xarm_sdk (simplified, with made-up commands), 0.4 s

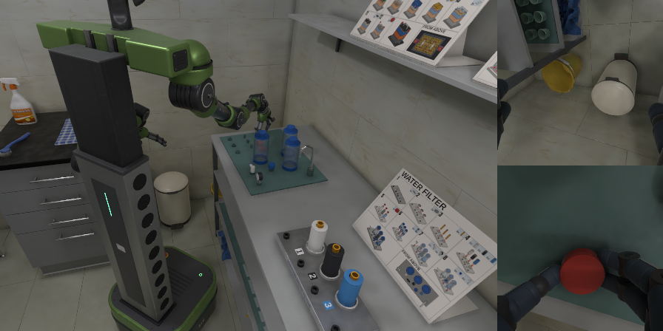R 793 -161 24, -1 0 -100, -97 25 1, 30, tips 0 -24 144, 12 24 146, -12 23 146. L 301 256 36, 40 -17 -90, -51 78 -37, 126, tips 0 75 145, 12 -74 147, -12 -74 147. Base. Camera -690 -847 883, 74 38 -56, 48 -88 4
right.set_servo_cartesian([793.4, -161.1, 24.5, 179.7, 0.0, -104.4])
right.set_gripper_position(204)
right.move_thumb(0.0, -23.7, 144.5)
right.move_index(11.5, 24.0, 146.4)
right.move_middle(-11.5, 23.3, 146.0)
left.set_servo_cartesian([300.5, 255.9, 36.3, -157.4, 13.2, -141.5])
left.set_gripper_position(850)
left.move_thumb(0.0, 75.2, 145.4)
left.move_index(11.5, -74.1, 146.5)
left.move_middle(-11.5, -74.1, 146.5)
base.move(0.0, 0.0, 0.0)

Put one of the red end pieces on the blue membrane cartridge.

right.set_servo_cartesian([788.1, -167.1, 62.1, 180.0, -0.3, -105.5])
right.set_gripper_position(103)
right.move_thumb(0.0, -14.7, 141.5)
right.move_index(11.5, 14.0, 143.4)
right.move_middle(-11.5, 15.3, 144.0)
left.set_servo_cartesian([300.6, 256.0, 36.3, -157.4, 13.3, -141.5])
base.move(-0.1, -0.1, 0.0)
